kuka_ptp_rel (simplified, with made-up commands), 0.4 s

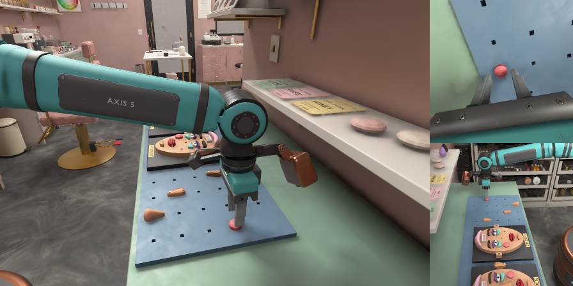R joints -2 22 80 0 77 -6, 878 27 50, 0 0 -100, -14 99 0, 38. Camera 802 -376 418, 7 90 -43, 100 -8 -1

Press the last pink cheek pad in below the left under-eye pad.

PTP_REL {A1 0.00, A2 0.27, A3 1.67, A4 0.00, A5 -1.95, A6 -0.01}
